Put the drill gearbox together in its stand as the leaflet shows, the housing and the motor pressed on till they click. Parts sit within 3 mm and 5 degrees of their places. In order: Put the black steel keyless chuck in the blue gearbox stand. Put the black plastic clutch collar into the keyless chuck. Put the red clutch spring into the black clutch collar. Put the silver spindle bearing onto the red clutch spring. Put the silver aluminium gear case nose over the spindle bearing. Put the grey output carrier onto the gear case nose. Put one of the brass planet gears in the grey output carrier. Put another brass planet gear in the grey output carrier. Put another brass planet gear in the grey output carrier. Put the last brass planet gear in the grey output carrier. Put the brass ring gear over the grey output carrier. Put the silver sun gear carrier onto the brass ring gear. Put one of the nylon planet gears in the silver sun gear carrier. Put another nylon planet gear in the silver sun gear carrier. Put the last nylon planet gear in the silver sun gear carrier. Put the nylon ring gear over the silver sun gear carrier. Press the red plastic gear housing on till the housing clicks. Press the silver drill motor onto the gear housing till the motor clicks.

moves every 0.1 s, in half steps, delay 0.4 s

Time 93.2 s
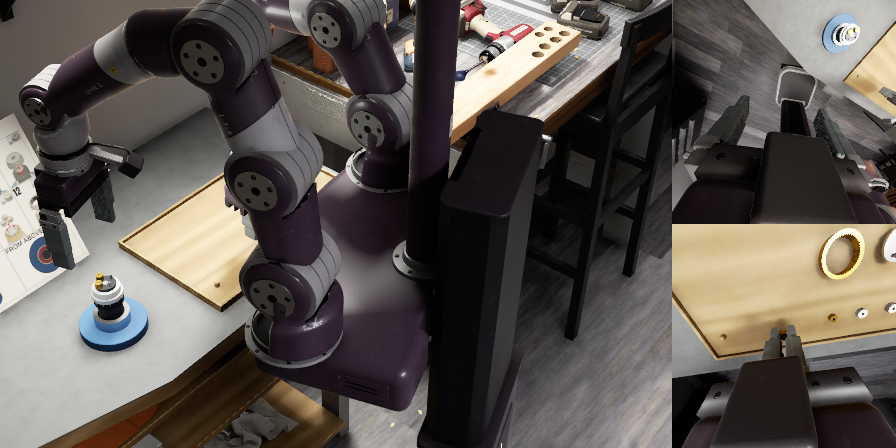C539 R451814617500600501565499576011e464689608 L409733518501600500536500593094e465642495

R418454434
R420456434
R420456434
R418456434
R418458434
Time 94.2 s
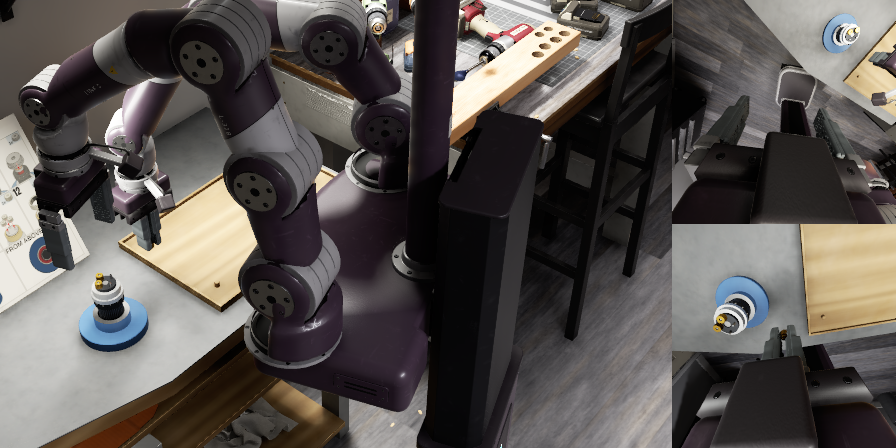C539 R408792584501600500565499576011e453681580 L409733518500600500536500593094e465642495

R491502491
R499500498
hold
hold
hold
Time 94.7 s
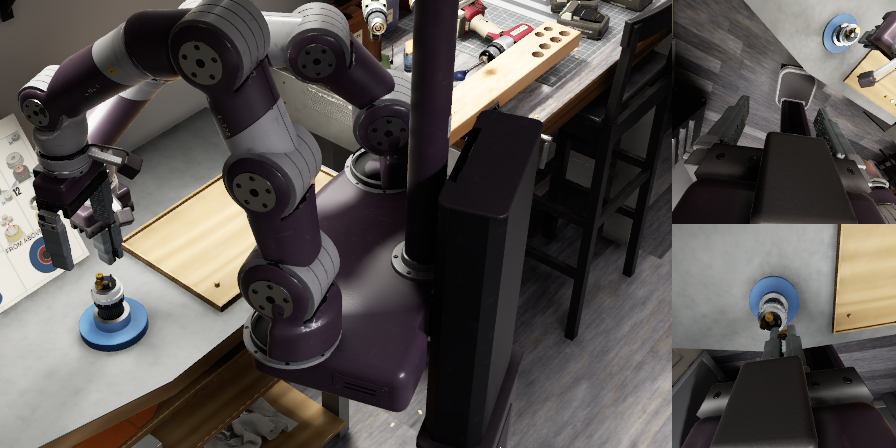C539 R398792576501600500565500576011e448686576 L409733518501600500536500593094e465642495

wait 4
R503498501
hold
hold
R499504498
R497512495
R497522495
R495528496
R499526498
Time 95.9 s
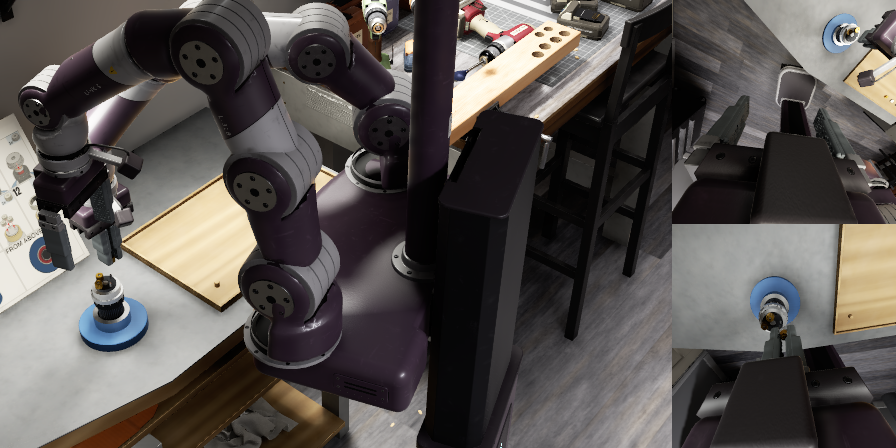C539 R397792576500600500565500576011e448686576 L409733518501600500536500593094e465642495

R502516499
R503510501
R503508501
hold
hold
